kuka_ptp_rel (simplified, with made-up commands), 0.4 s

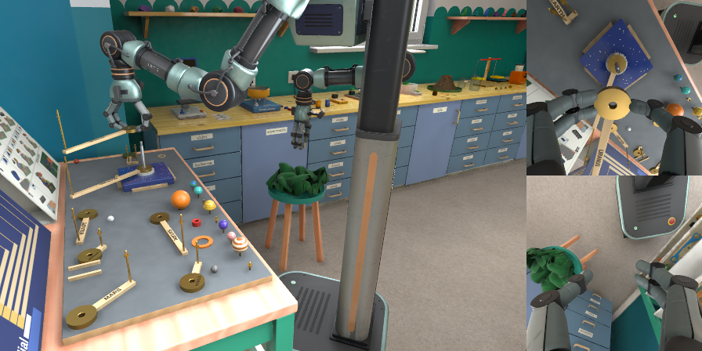R joints -46 4 130 0 -84 -80, 175 -255 46, 0 -3 -100, 13 99 -3, 60, tips 0 -39 146, 12 38 146, -12 38 146. L joints 28 0 85 0 -113 4, 552 239 179, 0 0 -100, -100 -7 0, 39, tips 0 27 130, 12 -28 130, -12 -29 131. Torso joints 798. Base. Camera -165 1058 477, 33 -86 -39, -93 -36 1

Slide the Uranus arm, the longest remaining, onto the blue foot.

R: PTP_REL {A1 0.01, A2 0.15, A3 -0.02, A4 0.13, A5 0.01, A6 0.09}
R: GRIP(59.8)
L: PTP_REL {A1 -0.43, A2 -3.02, A3 -0.66, A4 -2.98, A5 0.95, A6 -8.81}
L: GRIP(23.7)
